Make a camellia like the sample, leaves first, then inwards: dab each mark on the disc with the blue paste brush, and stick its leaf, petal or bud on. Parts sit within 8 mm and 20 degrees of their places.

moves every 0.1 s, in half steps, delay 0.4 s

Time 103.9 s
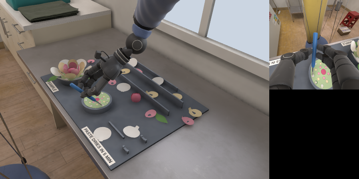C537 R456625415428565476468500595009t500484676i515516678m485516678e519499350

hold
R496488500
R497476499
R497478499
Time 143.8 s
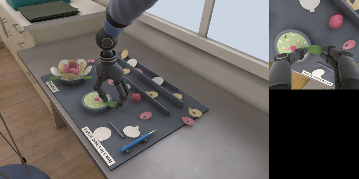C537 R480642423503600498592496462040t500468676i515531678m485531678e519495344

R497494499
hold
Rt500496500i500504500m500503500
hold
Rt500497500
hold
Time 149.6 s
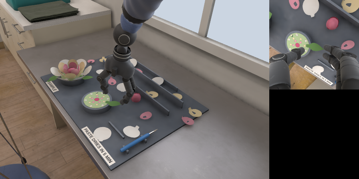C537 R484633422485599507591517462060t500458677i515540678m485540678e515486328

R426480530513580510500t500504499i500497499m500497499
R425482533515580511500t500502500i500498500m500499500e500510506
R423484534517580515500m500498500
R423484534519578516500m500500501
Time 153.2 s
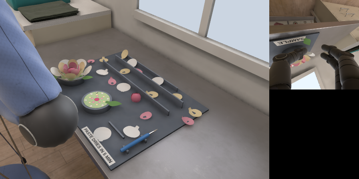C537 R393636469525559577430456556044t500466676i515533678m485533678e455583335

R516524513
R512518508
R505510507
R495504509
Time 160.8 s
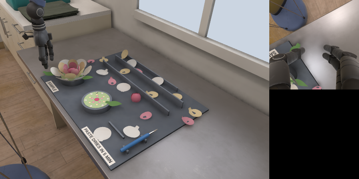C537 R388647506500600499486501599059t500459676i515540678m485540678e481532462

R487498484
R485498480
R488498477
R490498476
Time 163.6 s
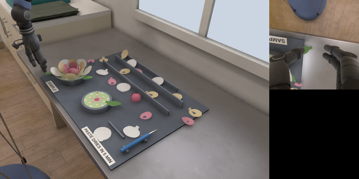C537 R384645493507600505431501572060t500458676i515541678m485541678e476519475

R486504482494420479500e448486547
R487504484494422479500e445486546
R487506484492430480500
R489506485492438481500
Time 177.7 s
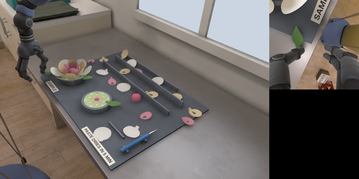C537 R380651483497600496447495415062t500457677i515542678m485542678e478517474

R509500507
R507500506t500497500
R506500504
hold
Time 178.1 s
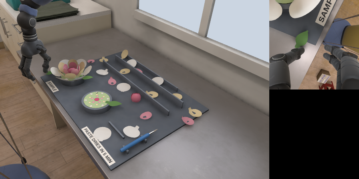C537 R383651485497600496447495415063t500457677i515542678m485542678e480515473

R500500500
Rt500499501
hold
hold
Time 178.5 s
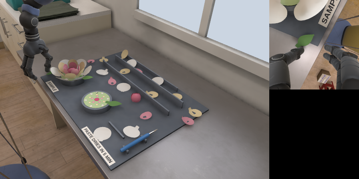C537 R384651486497600496447495415064t500456677i515542678m485542678e481515472

R495498498t500499500
R493494499t500503500i500497500m500497500
R493486499t500504499i500498500e499484509
R498476501499496498500t500505499i500497500e502478510
R507476506499480498500t500503500i500497500m500497500e502474510
R516482508500462496500t500505500i500495500m500495500
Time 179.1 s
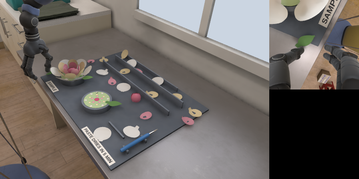C537 R384651486497600496447495415064t500455677i515542678m485542678e481515472

R526486511500446496500t500501500i500499500m500499500
R529488514500440494500t500504499i500496499m500496499
R529492512500444494500t500501500i500499500m500499500
R526494511500450494500t500504499i500497499m500496499
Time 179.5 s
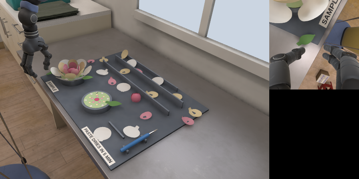C537 R385647487498600496452495412057t500460676i515540678m485539678e481511474

R518496508500462496500t500501500i500499500m500499500e495474513
R511498506498474496500t500503500i500497500m500497500e494482511
R505498502499486498500t500499501i500500501m500500501e497492503
R502498499499494498500
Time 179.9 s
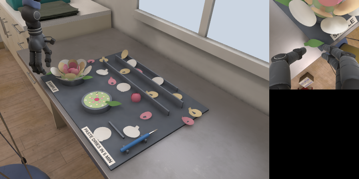C537 R391645489503600496491496401050t500463676i515536678m485536678e480504478

Rm500501500
hold
R498500501500500500500
hold
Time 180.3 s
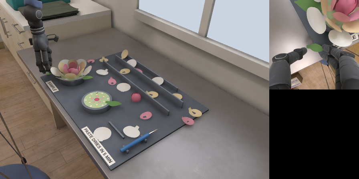C537 R394645491506600496511496401046t500466676i515534678m485534678e479500480

R497498499
hold
R497498499
R497504497501500497500
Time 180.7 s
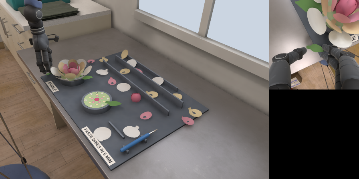C537 R395645491506600496513496401048t500464677i515535678m485535678e478500481

R494512496500502496500
R495514498
R497510499
R498508501
R497506499
R497504499
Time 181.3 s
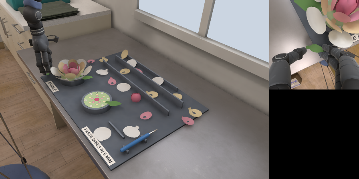C537 R395646490508600497512496401048t500464677i515535678m485535678e477501481

hold
hold
hold
R497500499t500504500i500495500m500496500
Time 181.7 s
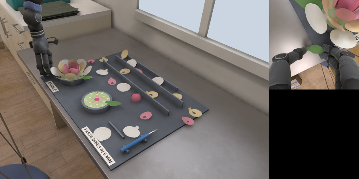C537 R394649490508600496512495401048t500464677i515535678m485535678e477503481

Rt500505500i500494500m500495500
Rt500505500
Ri500496500m500495500
Rt500503499i500497499m500497499
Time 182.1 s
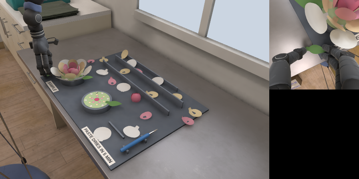C537 R394649490508600496512495401048t500464677i515535678m485535678e477503481

Rt500504499i500497499m500496499
hold
hold
hold
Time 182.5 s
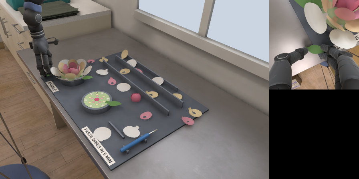C537 R394649490508600496512495401039t500469677i515529678m485533678e477503481

R497496499
R497494499
R498490501
R496484502
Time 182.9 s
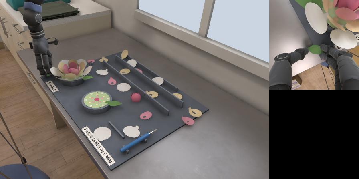C537 R394649490508600496512495401036t500471676i515528678m485530677e476503481

R494476500
R492468501
R492460501499500498500
R492454501
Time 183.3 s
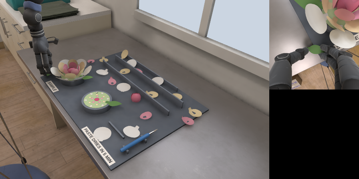C537 R395648490508600497512496401035t500471676i515528678m485530677e477503481

R494452500
R496456502e508464503
R497472499
R498488501
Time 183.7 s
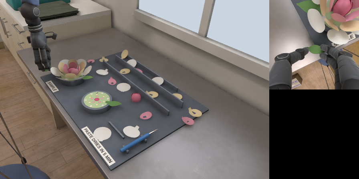C537 R393641491509600497512496401035t500471676i515528678m485530677e477499482

hold
hold
hold
hold
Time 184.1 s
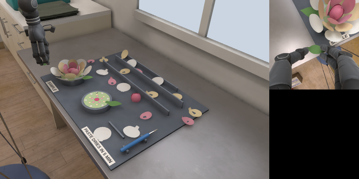C537 R393634491509600497512496401035t500471676i515528678m485530677e477492484

hold
R497500497
hold
R497498499
hold
R499494498500502500500
R510478492502516499500
R524462484504534500500
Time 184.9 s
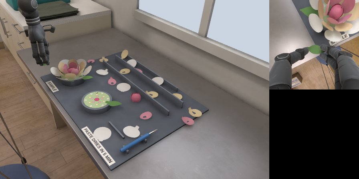C537 R393634491509600496512495401035t500471676i515528678m485530677e477492484

R541460473504554500500
R555466465506570500500e569484431
R560474462506578500500e570484424
R560482462506580500500e570490417
R558486461506580500500e570496411
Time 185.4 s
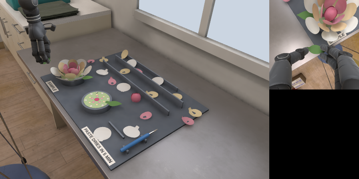C537 R396630489508600497499497400035t500471676i515528678m485530677e481490481

R558490461506582500500e567500406
R558492461504580500500e564498403
R560494462504580500500e557498401
R560496462504580500500e555496397
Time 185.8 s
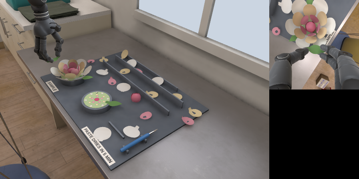C537 R407625483507600498454501411035t500471676i515528678m485530677e495487466

R560498461504580500500e551500393
R560500461505580502500e546500386
R558502461505580502500e540500386
R560502462504580500500e536500388
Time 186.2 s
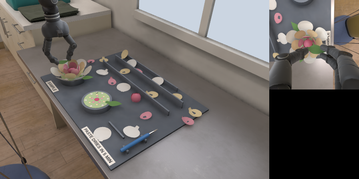C537 R421623474505600498409504459035t500471676i515528678m485530677e508487446

R560504462503580501500e531502386
R560510462503580503500e526502384
R560514461503580503500e519500388
R560518461503578503500e515504388
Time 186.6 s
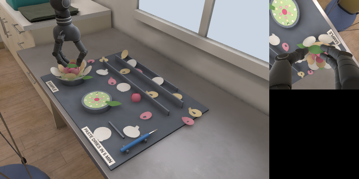C537 R435624466503600500402503517035t500471676i515528678m485530677e517487424

R558520461503578503500e509504395
R553528465503572501500
R544534471501560502500
R528536480501542502500
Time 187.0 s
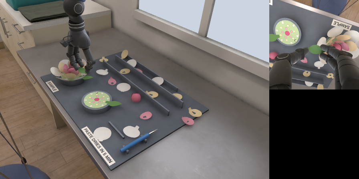C537 R448626458501600500428501570035t500471676i515528678m485530677e523487402

R517532489501524502500
R505520496502512499500
R501508497
hold
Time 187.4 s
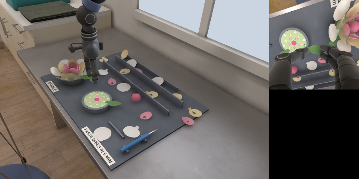C537 R459632451500600501472499596035t500471676i515528678m485530677e524489385

R496498500
hold
hold
hold
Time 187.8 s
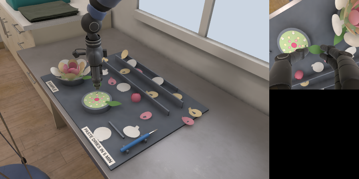C537 R462637449500600502484498599035t500471676i515528678m485530677e524491381

hold
hold
R498496501
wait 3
R494506496
R491516493501500502500
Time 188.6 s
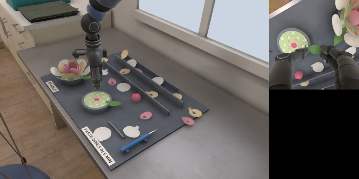C537 R462637449500600502484498599035t500471676i515528678m485530677e524491381

R493518492
R496512495
R497506499
R498502501
R498500501
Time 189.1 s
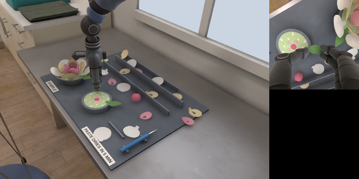C537 R461639449500600502484498599035t500471676i515528678m485530677e524493381

hold
hold
hold
R497498499
